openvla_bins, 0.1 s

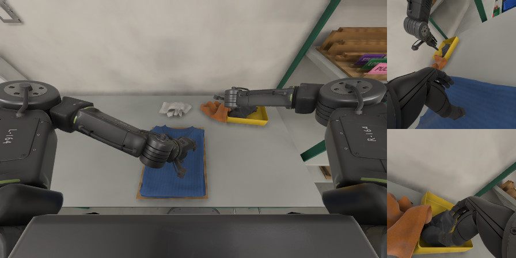R 224 -134 698, 15 39 91, 55 -80 25, 45, tips 13 10 105, 17 68 105, 3 68 105, -10 68 102, -24 70 92. L -23 103 513, 0 58 82, -64 63 -45, 55, tips 13 -6 105, 18 -73 106, 3 -73 105, -11 -74 102, -23 -75 92. Base. Head 0 54. Camera 771, 0 -58 -82

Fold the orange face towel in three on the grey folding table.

120 130 121 127 122 121 145 128 128 128 128 128 128 128 128 128 128 128 128 128 128 128 128 128 128 128 128 128 173 128 128 128 128 128 128 128 128 128 128 128 128 128 128 128 128 128 128 128 128
